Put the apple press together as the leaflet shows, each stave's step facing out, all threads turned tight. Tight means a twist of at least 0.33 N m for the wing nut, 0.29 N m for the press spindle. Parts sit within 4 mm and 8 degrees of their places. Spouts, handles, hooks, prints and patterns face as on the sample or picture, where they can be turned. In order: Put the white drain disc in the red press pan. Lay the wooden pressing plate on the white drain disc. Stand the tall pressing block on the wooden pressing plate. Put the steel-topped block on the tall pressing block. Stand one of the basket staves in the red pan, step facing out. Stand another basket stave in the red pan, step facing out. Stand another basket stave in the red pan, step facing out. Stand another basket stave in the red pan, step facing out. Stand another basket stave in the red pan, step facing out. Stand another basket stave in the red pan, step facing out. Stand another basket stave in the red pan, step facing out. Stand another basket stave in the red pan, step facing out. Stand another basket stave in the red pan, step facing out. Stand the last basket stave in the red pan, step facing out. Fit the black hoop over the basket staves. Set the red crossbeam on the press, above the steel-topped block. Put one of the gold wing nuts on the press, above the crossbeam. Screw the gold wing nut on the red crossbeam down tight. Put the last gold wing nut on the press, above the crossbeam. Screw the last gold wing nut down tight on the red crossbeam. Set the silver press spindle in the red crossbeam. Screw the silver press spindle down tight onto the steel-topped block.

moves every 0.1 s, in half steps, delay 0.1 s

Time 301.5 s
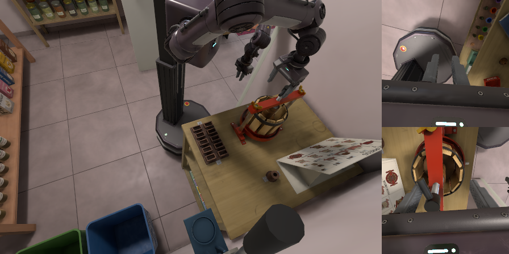C561 R597632372501600500454500589084e525542348 L594709461500600500552500415022e616603522

R478500550499490503500
R493500552499490503500
R514502548500488500500
R532502539502488499500
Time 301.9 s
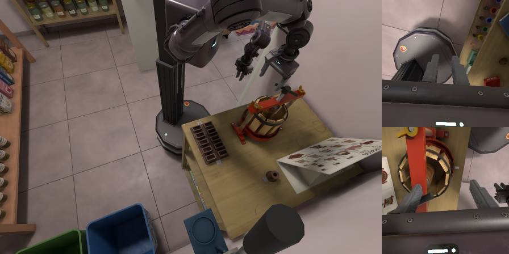C561 R592632382500600499448500585084e525541350 L594709461500600500552500415022e616602522

R543500527502490499500
R546500516500490500500
R544500495500488500500
R540500474502488499500
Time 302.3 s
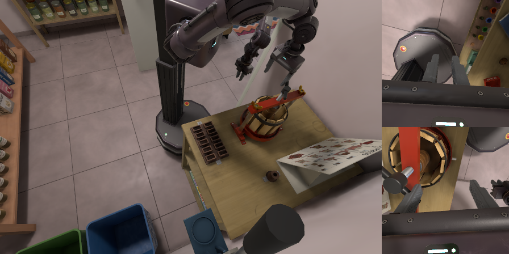C561 R601633388500600500441500581083e533542356 L594709461500600500552500415022e616602521

R531500456501490497500
R517500446499490498500
R496500446500488500500
R478500448500490500500
